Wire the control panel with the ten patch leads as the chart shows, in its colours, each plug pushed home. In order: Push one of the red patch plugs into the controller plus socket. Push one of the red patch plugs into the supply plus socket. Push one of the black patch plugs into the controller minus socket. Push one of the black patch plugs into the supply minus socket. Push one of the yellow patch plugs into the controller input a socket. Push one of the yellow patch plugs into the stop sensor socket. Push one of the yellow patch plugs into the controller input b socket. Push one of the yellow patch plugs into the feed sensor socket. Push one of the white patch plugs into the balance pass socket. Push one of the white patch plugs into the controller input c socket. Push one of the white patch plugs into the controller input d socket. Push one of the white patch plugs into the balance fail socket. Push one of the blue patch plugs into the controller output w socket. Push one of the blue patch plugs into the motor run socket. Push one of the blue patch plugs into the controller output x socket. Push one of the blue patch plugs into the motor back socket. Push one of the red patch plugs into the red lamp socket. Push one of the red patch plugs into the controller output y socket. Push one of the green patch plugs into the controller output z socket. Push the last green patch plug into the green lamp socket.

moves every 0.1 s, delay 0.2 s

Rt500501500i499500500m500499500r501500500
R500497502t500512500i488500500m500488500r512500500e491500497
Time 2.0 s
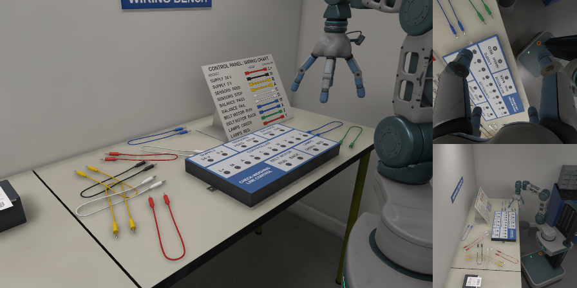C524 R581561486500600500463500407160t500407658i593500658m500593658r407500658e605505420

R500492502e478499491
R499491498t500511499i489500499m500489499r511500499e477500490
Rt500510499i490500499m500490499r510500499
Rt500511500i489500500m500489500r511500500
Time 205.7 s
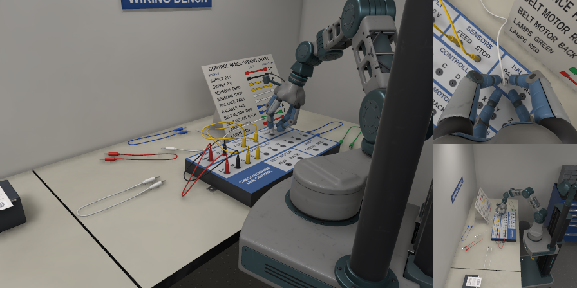C524 R552602524479598503576515563025t500478657i522500657m500522657r478500657e584509460

R496498499i499500502m500499502r501500502
Rt500504501i497500501m500497501r503500501
R500500500500500499500t500504500i496500500m500496500r504500500
Rt500504500i495500500m500495500r505500500
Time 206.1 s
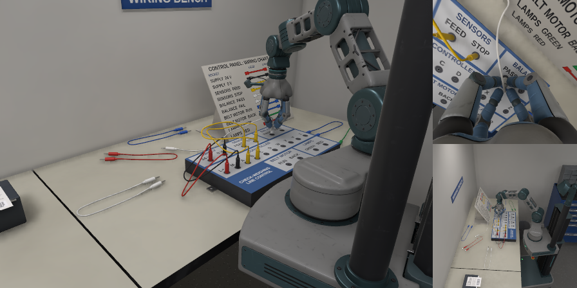C524 R551601524499600500578500563016t500482657i518500658m500517658r483500657e574509461

Rt500505500i495500500m500495500r505500500
Rt500504500i495500500m500495500r505500500
Rt500501500i500500499m500495500r505500500
Rt500505497i491500495m500491495r509500495
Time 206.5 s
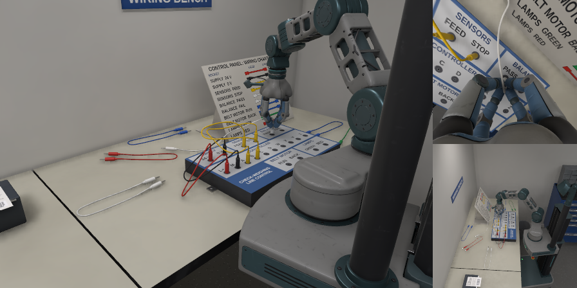C524 R551601524500600500578500563007t500487658i513500658m500513658r487500658e574509461

Rr508500495
R500503500m500493495
R500505500m500495497r505500497
R500507500i493500497
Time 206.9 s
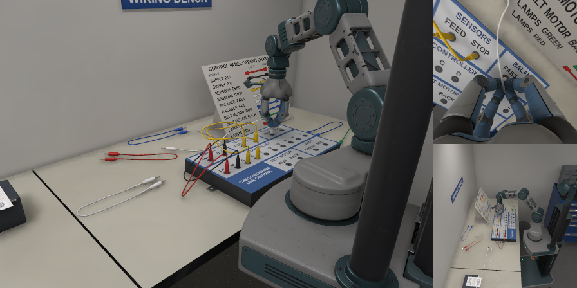C524 R551601524500600500578500563003t500488657i512500657m500510657r490500657e574509461

R500508500
R500510500
R500511499
R500509500m500494497r506500497
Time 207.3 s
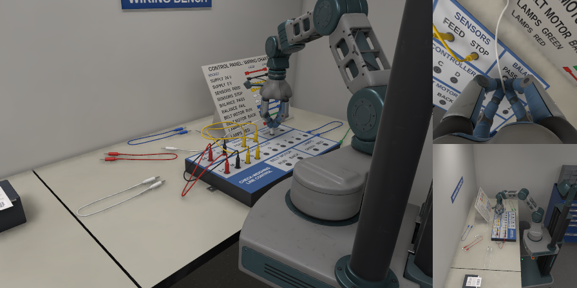C524 R551602524500600500578500563003t500488657i512500657m500510657r490500656e574510462

hold
hold
R500504500i494500497m500495497r505500497
R500500500t500499500i499500499m500501499r499500499
Rt500492501i507500501m500509501r491500501
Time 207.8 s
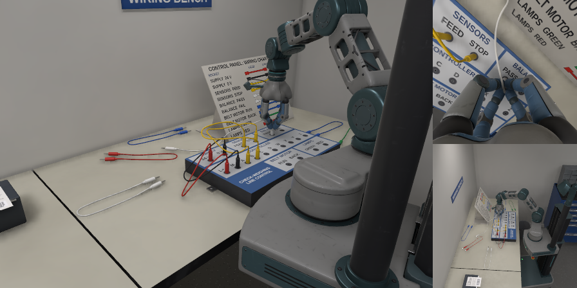C524 R551603524500600500578500563003t500488657i512500657m500510657r490500656e574510462

Rt500490501i510500501m500511501r489500501
Rt500491500i510500500m500511501r489500501
Rt500496500i506500500m500506500r494500500
Ri502500500m500502500r498500500
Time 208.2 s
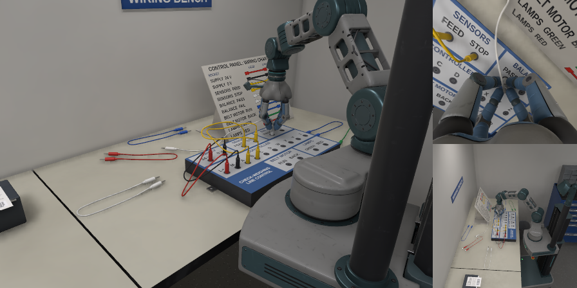C524 R551603524500600500578500563022t500479657i520500658m500520657r480500657e574510462

R500499500t500499500i502500500m500502500r498500500
R500496500
R500491500
R500486500
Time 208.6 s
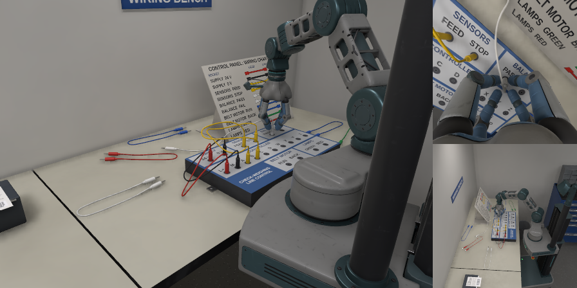C524 R551602524500600500578500563027t500477657i523500657m500523657r477500657e574509462

R500481500
R500474500
R499470500500499500500
R494476501500494500500t500505498i492500497m500492497r508500497
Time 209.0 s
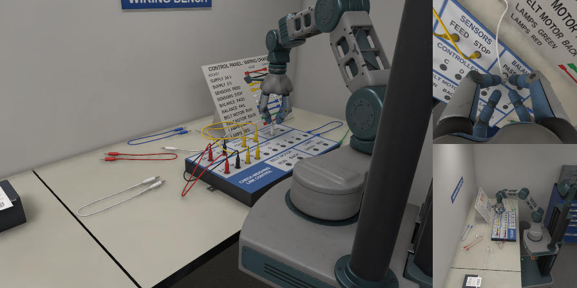C524 R551594524500600500578500563028t500477657i523500657m500524657r476500657e574506460

R488485503501487501500t500502500i498500500m500497500r503500500
R480491505503479502500t500506498i490500496m500490496r510500496
R475494506504473503500t500498501i502500501m500502501r498500501
R472496505504470503500t500505498i492500497m500492497r508500497
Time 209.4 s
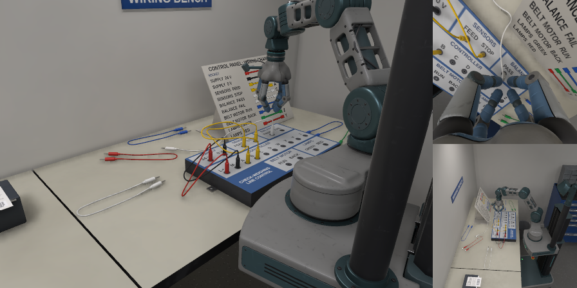C524 R546586526498600502565500576019t500480656i519500656m500519656r481500656e573505459

R471497505505469503500t500498501i503500502m500503502r496500502e493504503
R471498504505470503500t500503499i495500498m500495498r505500498e494506502
R472499503505471503500t500497502i505500503m500506503r494500503
R470500503506470503500r496500502
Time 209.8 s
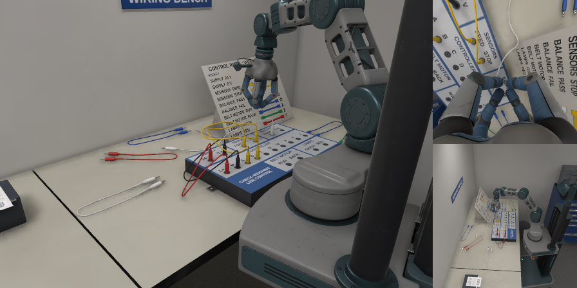C524 R534585528492599507526496597016t500482656i517500655m500516655r483500655e570506460

R470501502507470503500i505500502
R470501500507471503500
R470501500507471503500t500499500m500501500
R470501500507471502500
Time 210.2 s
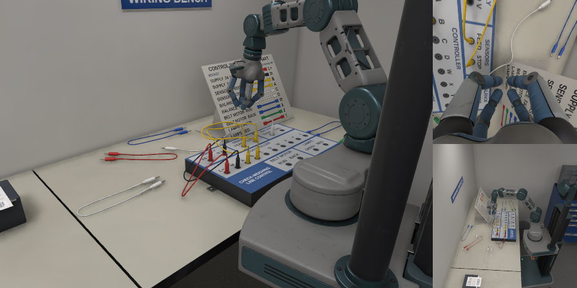C524 R521585529484598511482486597022t500480657i520500657m500521658r480500657e567507461

R470502498507471502500e493507502
R470502497508471503500e494508502
R471502497508472503500e493507503
R470503496509472502500
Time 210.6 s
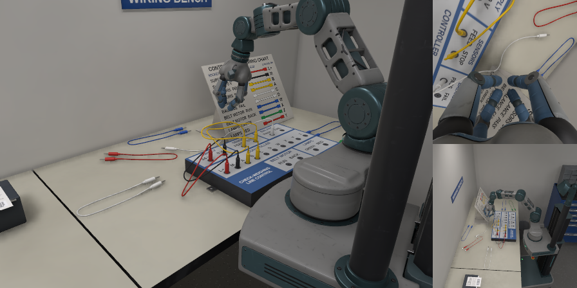C524 R507586528476596512443475578023t500479657i521500657m500521657r480500657e563510462

R468504495509472502500
R469504494510472503500
R470504493510472503500
R470504492510472503500
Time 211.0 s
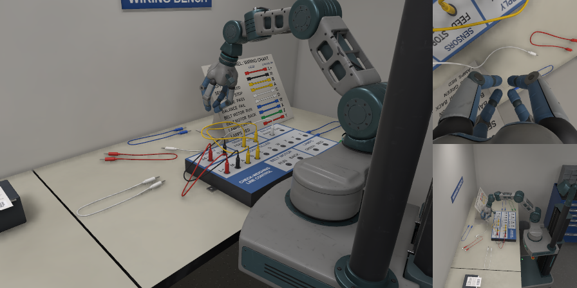C524 R494587526467594513417465544023t500479657i521500657m500521657r480500657e559512463

R469505491511473503500
R470506490511473503500e492510500
R471507490511473503500e492512501
R471509489512473504500e491512502
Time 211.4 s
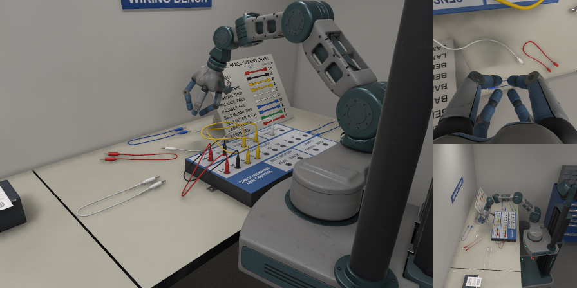C524 R480589523458590512409458501023t500479657i521500657m500521657r480500657e555515464

R471511488512474504500
R472513487513474504500
R473516487512476504500
R479519490510481503500
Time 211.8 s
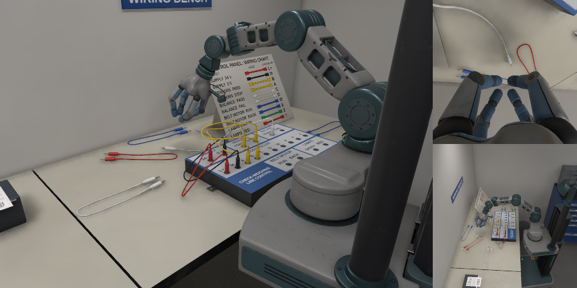C524 R468594518449586509420457458023t500479657i521500657m500521657r480500657e551520464

R486520493507487502500
R493514496503494502500
R498506499
hold
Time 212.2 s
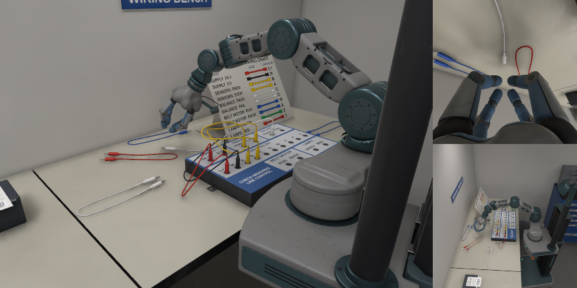C524 R461601514445583507432460438023t500479657i521500657m500521657r480500657e547524465

R501500500
hold
hold
R501514501502500507500
R501529501503500515500
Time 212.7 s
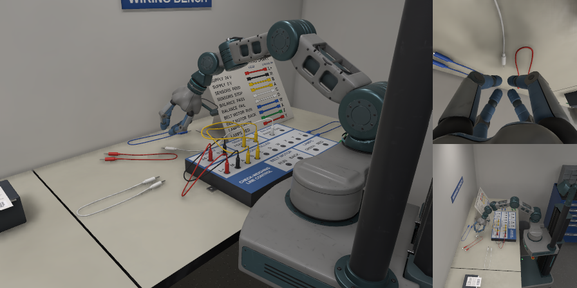C524 R461602514444583507432460438023t500479657i521500657m500521657r480500657e547525465

R502535501503500519500e514529502
R502533501503500518500
R502526500502500511500
R501517499500500505500
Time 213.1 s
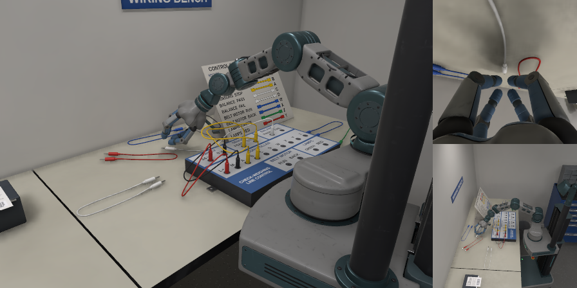C524 R461614515427568511443448436023t500479657i521500657m500521657r480500657e552535467

R500508500
hold
hold
R500503499i501500501
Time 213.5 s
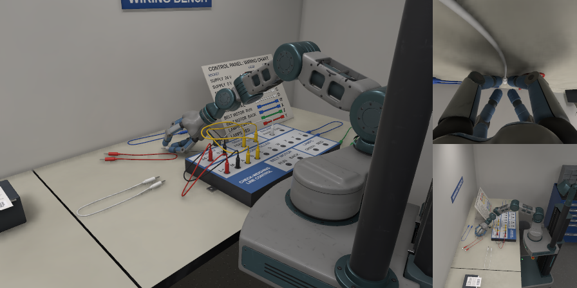C524 R461618515424564511445446436022t500480657i520500657m500521657r480500657e553538468

hold
Ri502500501
Rt500503501m500495500r504500500
Ri502500501
Rt500498500m500495500r505500500
R500503500t500508495i486500493m500487493r513500493
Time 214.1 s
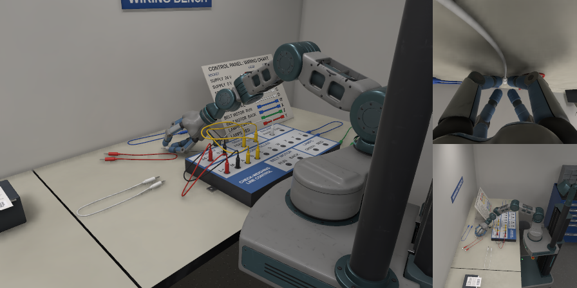C524 R461618515424564511445446436019t500481657i519500657m500519658r481500657e553538468

Rt500517489i472500484m500474483r526500483
Rt500522487i467500478m500470478r530500478
Rt500519489i472500481m500478483r522500483
Rt500513494i479500488m500486491r514500491
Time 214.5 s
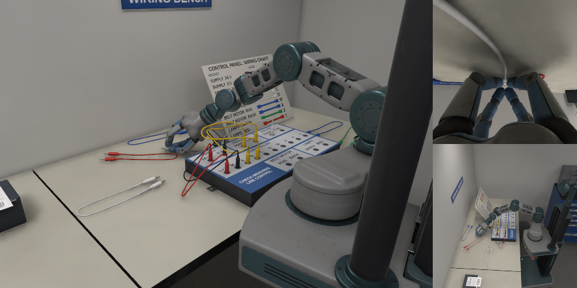C524 R461619515424564511445446436006t500484655i516500655m500509653r491500653e553538468

Rt500509496i485500492m500491495r509500495
Rt500511495i482500490m500489493r511500493
Rt500514493i478500487m500484490r515500490
R499500500t500517490i474500483m500480486r519500486
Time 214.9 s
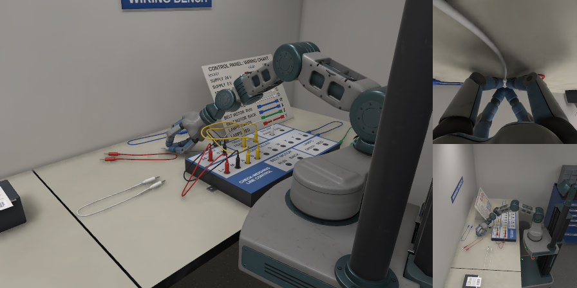C524 R461619515424564511445446436006t500484656i515500656m500509653r491500653e553538468

R500497500t500520488i470500480m500477483r523500483
R500492500t500519489i471500481m500478484r522500485
R500486500t500513493i479500487m500486490r514500491
R499484499t500508496i486500492m500490494r509500495
R499483499
R500486500
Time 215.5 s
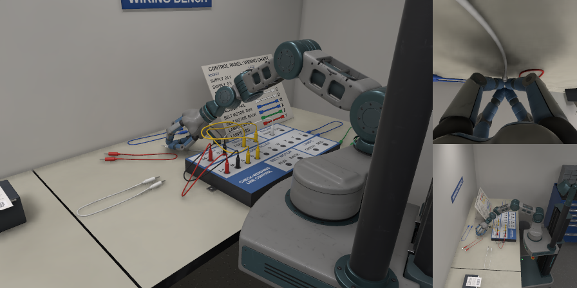C524 R461615515424564511445446436004t500486655i513500655m500509653r491500653e553535467

hold
hold
hold
hold
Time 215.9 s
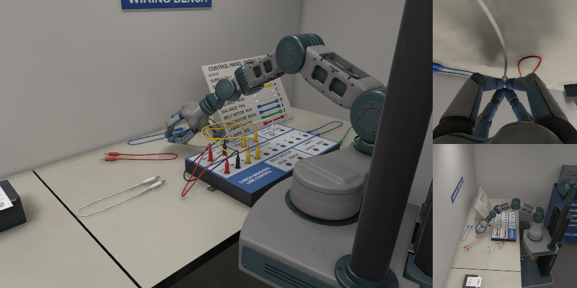C524 R461610515424564511445446436005t500486655i513500655m500510653r491500653e554533466

R503487496497501499500
R507473493493503499500e509484491
R511463490486506498500t500510495i484500491m500487493r512500493
R512460490479509496500t500513493i480500487m500484489r516500489
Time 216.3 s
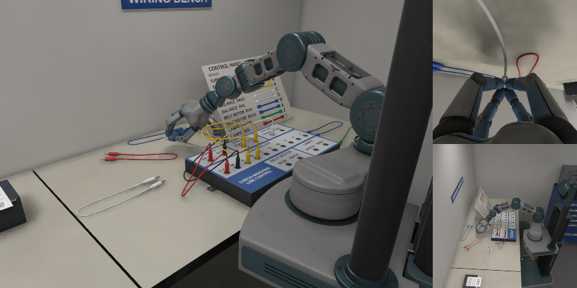C524 R462605513425565509444443440005t500486655i514500655m500510653r491500653e556529464

R511460490475510495500t500516491i476500484m500480486r520500486
R511462490474511495500t500518489i472500480m500476483r523500483
R512463490474513494500t500520487i469500477m500474480r526500480
R513465490473514494500t500523485i466500473m500471476r529500477
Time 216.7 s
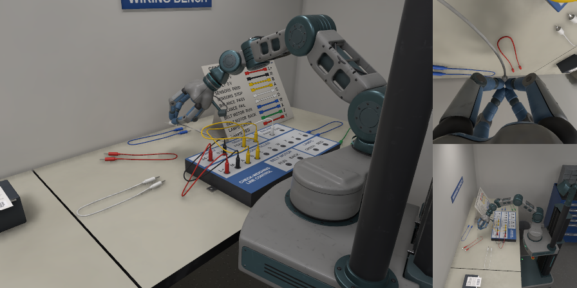C524 R467588508429571497433432471004t500486655i513500655m500509653r491500653e559519464

R516467489474515494500
R519470490474515493500
R523473489475516493500
R525477489475517492500
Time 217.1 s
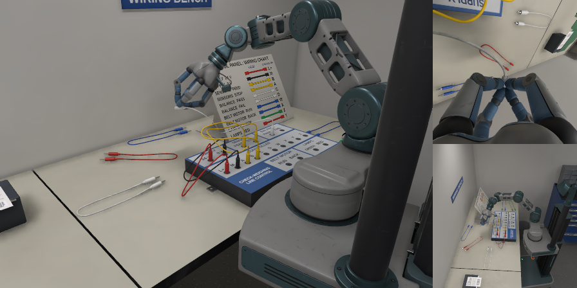C524 R474574503434573485425435513004t500486655i513500655m500509653r492500652e561512466

R529480488476517492500
R530483489477518492500
R532486489477519492500
R534487488477520493500
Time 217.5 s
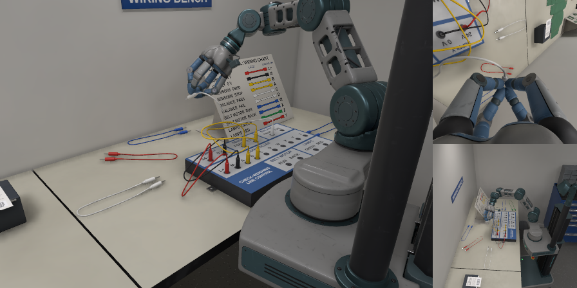C524 R486565499437574477428455552004t500486655i513500655m500509653r492500652e566506465

R534489488478520493500e519493491
R535490488479521493500e520493488
R536492488480522493500e522491484
R537495489481522494500e523491481
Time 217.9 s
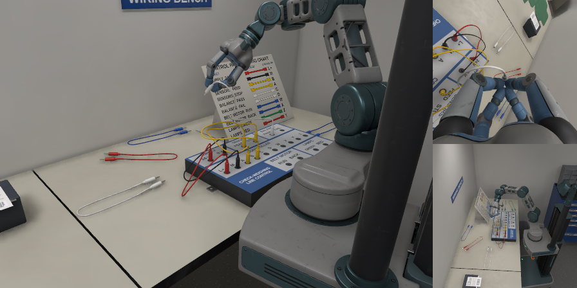C524 R501560493437573473446483582004t500486655i513500655m500509653r492500652e574502461

R538502489482522495500e524492479
R538509490483523496500
R537516490483523497500
R535523492484523498500
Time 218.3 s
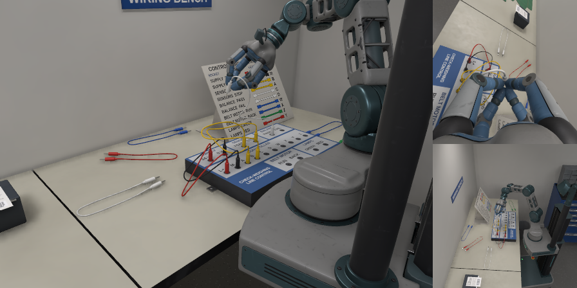C524 R517560489433570477477510597004t500486655i513500655m500509653r492500652e585498451

R532528494485523499500
R531532494486523500500
R531534494487523502500
R530537495487523503500
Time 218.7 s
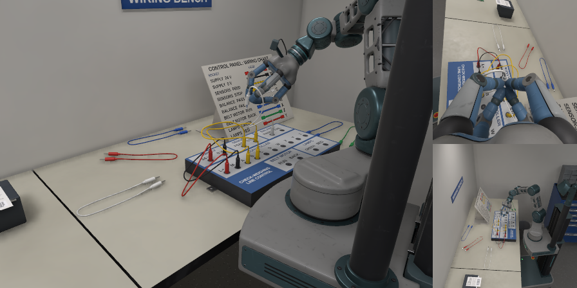C524 R531572486427566485511533594004t500486655i513500655m500509653r492500652e594497443

R528541496488522504500
R524544496490519505500
R514541497493514504500
R505535499496508503500
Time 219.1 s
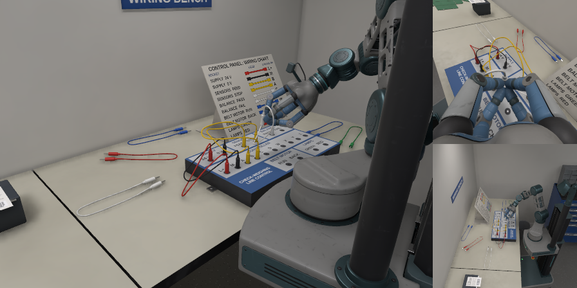C524 R543589484420560499536550579004t500486655i513500655m500509653r492500652e603501444

R501525500
R500516500
R500508500t500521487i468500476m500473480r526500480
R500503500t500516490i475500483m500480486r519500486
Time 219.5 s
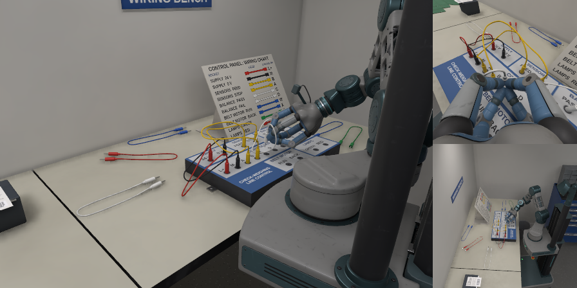C524 R544601484418557502540554574004t500486655i513500655m500509653r492500652e606507451

Rt500511495i483500490m500487493r512500493
R500500500t500509496i485500492m500490495r509500495
Rm500490494
Rm500489493r511500494
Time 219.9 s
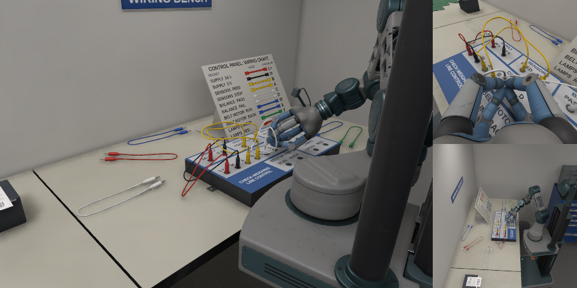C524 R544601484418557502540554574005t500486655i514500655m500510654r491500653e606507451

R500501500500501500500
R503504500498502500500
R505508500497502500500
R504509500
